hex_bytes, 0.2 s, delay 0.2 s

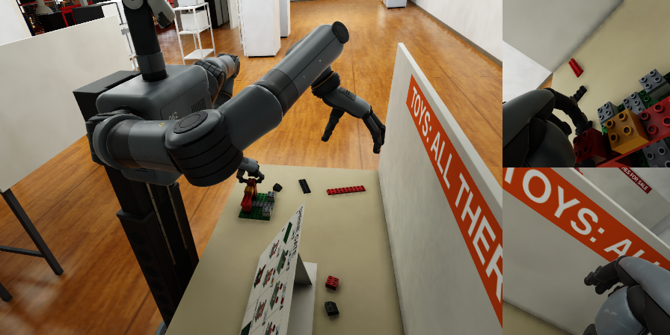R 204 368 653, 0 100 0, 93 0 -37, 96, tips 17 -13 122, 29 106 123, 6 107 125, -18 107 121. L -68 762 1055, 6 98 19, -100 6 0, 14, tips 17 -25 108, 26 -67 109, 6 -45 63, -14 -42 56. Base. Camera 1606, -5 55 84, 100 9 0

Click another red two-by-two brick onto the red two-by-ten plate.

800800800800800800000800800800800800800800800800800800800804805850800800800FE6800800800800800800800800800800800800800800800
